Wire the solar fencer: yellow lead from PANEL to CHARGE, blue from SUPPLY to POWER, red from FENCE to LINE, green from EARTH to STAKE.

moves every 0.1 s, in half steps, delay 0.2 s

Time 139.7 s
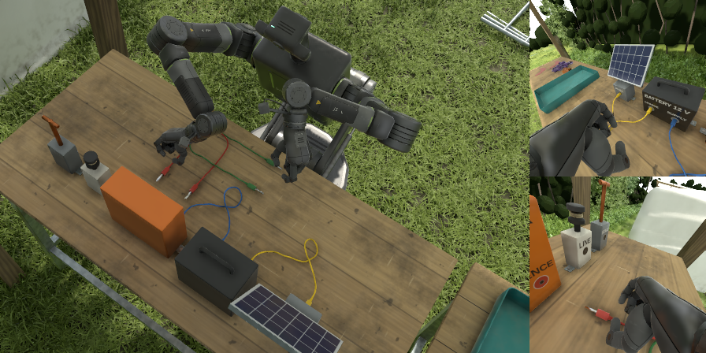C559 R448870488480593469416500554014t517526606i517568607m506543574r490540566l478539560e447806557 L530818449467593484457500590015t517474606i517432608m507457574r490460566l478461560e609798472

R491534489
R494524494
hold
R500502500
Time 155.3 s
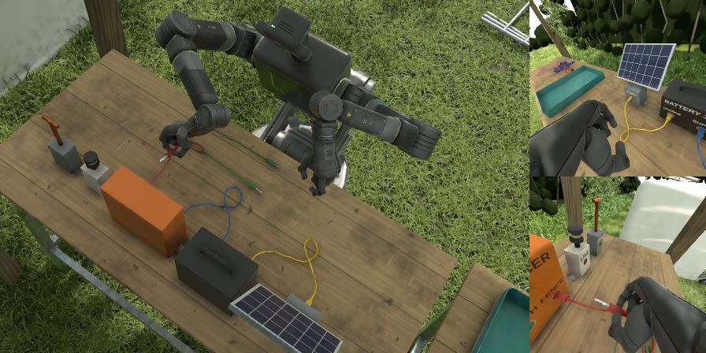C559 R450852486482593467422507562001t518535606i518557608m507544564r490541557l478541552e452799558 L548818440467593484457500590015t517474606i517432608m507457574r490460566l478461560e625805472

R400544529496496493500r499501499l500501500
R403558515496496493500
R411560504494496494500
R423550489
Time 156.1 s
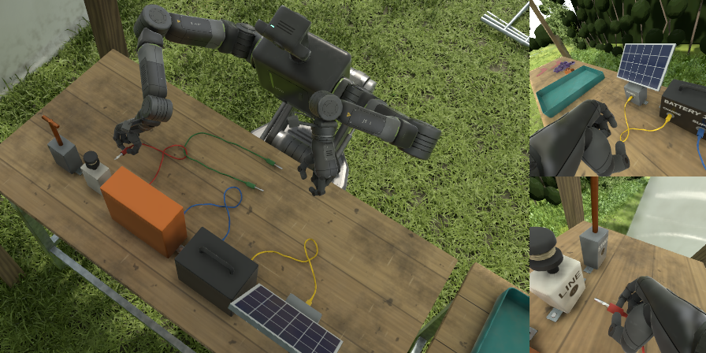C559 R414868493491591461420517557001t518535606i518557608m507545563r490542556l478542551e434813575 L547818440467593484457500590015t517474606i517432608m507457574r490460566l478461560e625805472

R494498490
R498498497
R500496500499500498500
hold
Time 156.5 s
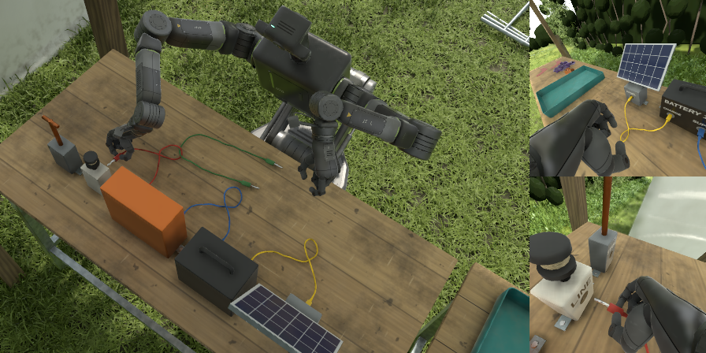C559 R410869488491591460419517557001t518535606i518557608m507545563r490542556l478542551e434814572 L548818440467593484457500590015t517474606i517432608m507457574r490460566l478461560e625805472

hold
R501498502
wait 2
R495498496505496497500
R492498491510494494500
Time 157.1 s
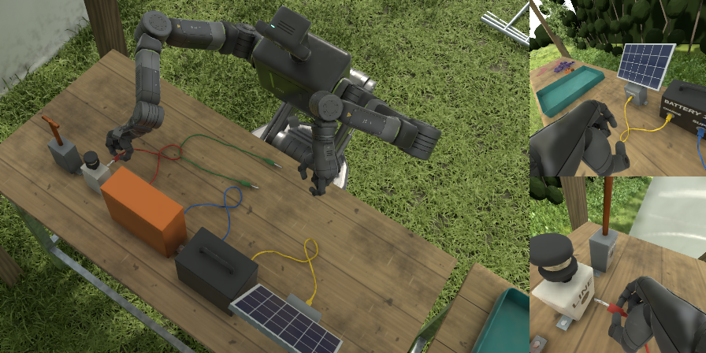C559 R410868488492591460420517557001t518535606i518557608m507545563r490542556l478542551e434814572 L548818440467593484457500590015t517474606i517432608m507457574r490460566l478461560e625805472

R494498490512492493500
R495498491510494494500
R495498491507496496500
R493498493
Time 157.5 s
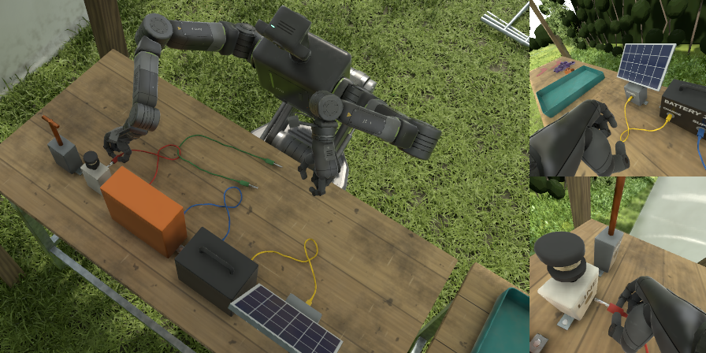C559 R409869487496594465418517555001t518535606i518557608m507545563r490542556l478542551e435815568 L548818440467593484457500590015t517474606i517432608m507457574r490460566l478461560e625805472

R493498493
R493496493
R497498495
R499498498
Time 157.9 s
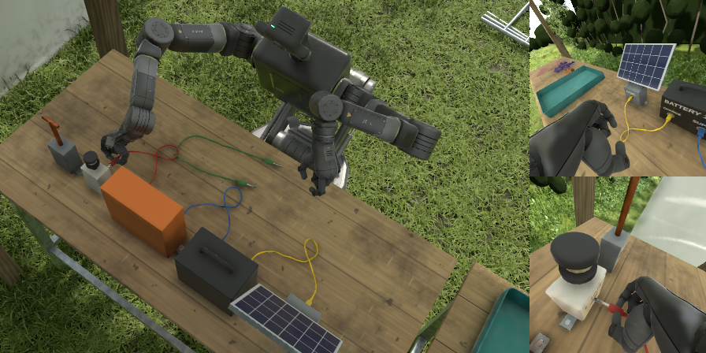C559 R408869485499595468418517554001t518535606i518557608m507545563r490542556l478542551e437816565 L548818440467593484457500590015t517474606i517432608m507457574r490460566l478461560e625805472

Rt503523485i506477481r500501499
hold
hold
hold
hold
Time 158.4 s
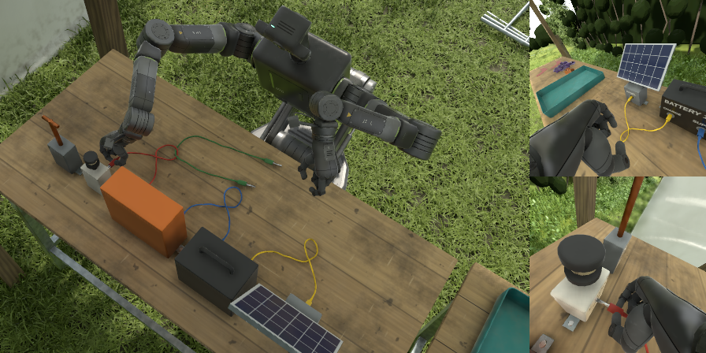C559 R407869484498595468418517554001t518535606i518557608m507545563r490543556l478542551e437816564 L548818440467593484457500590015t517474606i517432608m507457574r490460566l478461560e625805472

R496496498
R494496494499502498500
R494498490
R494498487
R493496488
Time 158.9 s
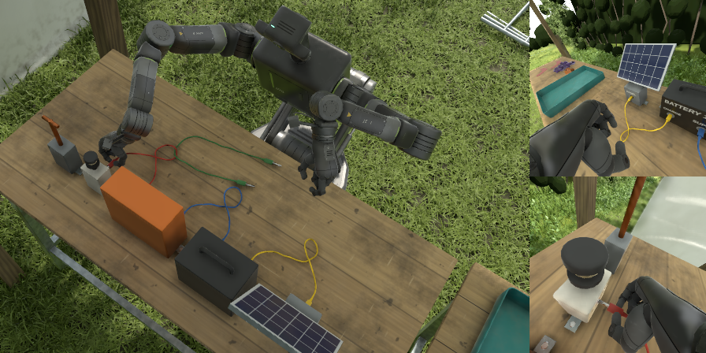C559 R407869483499595468418518555001t518535606i518557608m507545563r490543556l478542551e437816564 L548818440467593484457500590015t517474606i517432608m507457574r490460566l478461560e625805472

R492498486
R493498485
R493498485
R491498482
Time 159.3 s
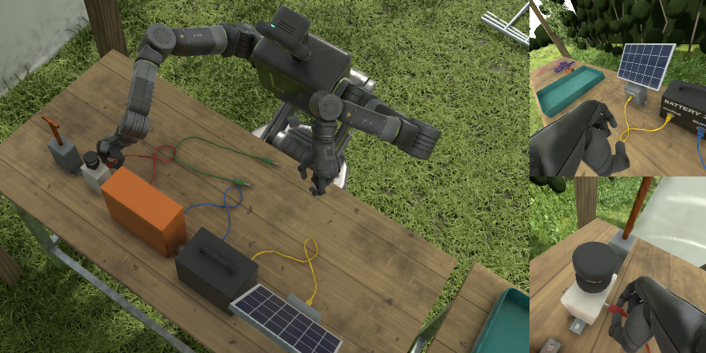C559 R405869480499595468418518555001t517535606i518557608m507545563r490543556l478542551e438817560 L548818440467593484457500590015t517474606i517432608m507457574r490460566l478461560e625805472

R489498479
R490498480
R494498483
hold
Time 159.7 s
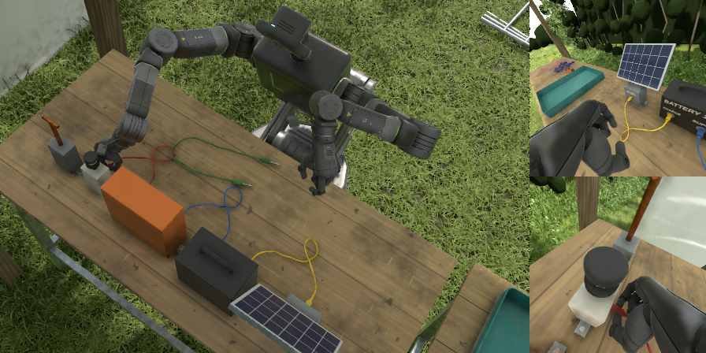C559 R404869478499595468419518555001t517535606i518558608m507545563r490543556l478542551e440818557 L548818440467593484457500590015t517474606i517432608m507457574r490460566l478461560e625805472

R496498486
R496498486498498501500
R497498488
hold
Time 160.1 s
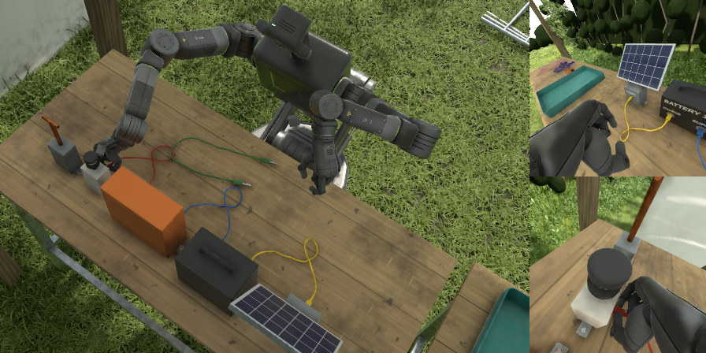C559 R403869478499595468419518555001t515535606i518558608m507545563r490543556l478542551e440819556 L548818440467593484457500590015t517474606i517432608m507457574r490460566l478461560e625805472

hold
R499498494
R500498500
R500498504
R501498509
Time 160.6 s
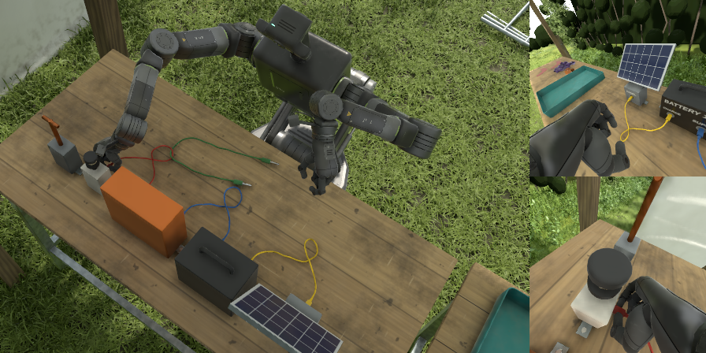C559 R403869478499594467418518555001t515535606i518558608m507545563r490543556l478542551e439819557 L548818440467593484457500590015t517474606i517432608m507457574r490460566l478461560e625805472

hold
Rt503518489i504482487
Rt500507497i501493497
R501496502t499500500i500500501
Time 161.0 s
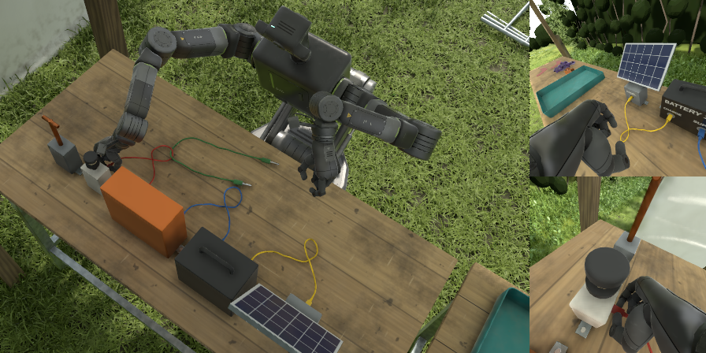C559 R404869478499594467418518554001t517535606i518557608m507545563r490543556l478542551e439818559 L548818439467593484456500590015t517474606i517432608m507457574r490460566l478461560e625805472

Rt500499500i500501500
Rt500498499i500502499
R499500503t500497500i500502499
Rt499494500i499507499m500500502r500499501l500499501
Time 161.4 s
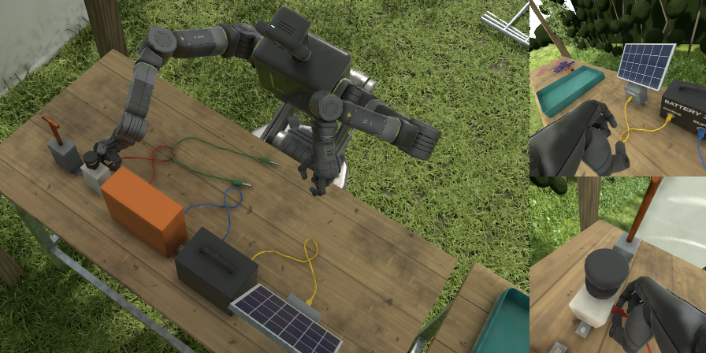C559 R404868478499594467418518554003t516534607i518559610m507545563r490543556l478542551e439818559 L548818440467593484457500590015t517474606i517432608m507457574r490460566l478461560e625805472

Rt500490501i499509499m500499505r500499502l500500503
Rt500492500i499507499m500500506r500498506l500499504
Rt501498500i500503500m500500506r500499504l501498506
R503492505t501502500m500500506r500497504
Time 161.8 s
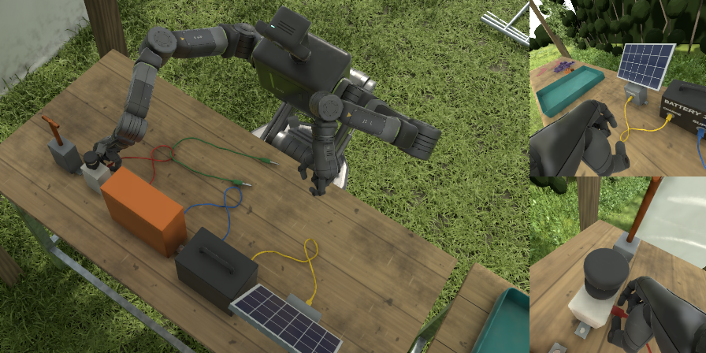C559 R403869479499595467418518554015t516525607i517567608m507544566r490542557l478542553e439818559 L548818440467593484457500590015t517474606i517432608m507457574r490460566l478461560e625805472

R505480511m500499505r500498503l501499502
R508462521r500499503l500500502
R514444534500496500500
R533438546500484500500r500500502
